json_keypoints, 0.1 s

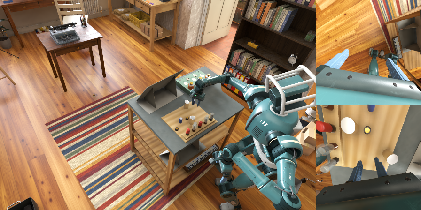R 420 -355 124, -1 0 -100, 86 -51 -1, 35. L 366 270 208, 0 1 -100, 0 -100 -1, 110. Base. Camera 770 847 1282, -3 -71 -70, -100 -1 5
{"right": {"points": [420.4, -355.6, 243.7, 396.0, -341.2, 123.9, 443.5, -369.5, 123.6]}, "left": {"points": [366.7, 269.8, 328.0, 366.3, 205.5, 207.7, 366.4, 335.5, 208.4]}, "base": [0.0, 0.0, 0.000]}

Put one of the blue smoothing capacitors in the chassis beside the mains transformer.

{"right": {"points": [457.5, -316.8, 237.8, 432.3, -304.5, 117.9, 482.3, -328.0, 117.7]}, "left": {"points": [367.0, 270.2, 327.7, 366.5, 205.9, 207.4, 366.6, 335.8, 208.1]}, "base": [0.1, -0.1, 0.000]}
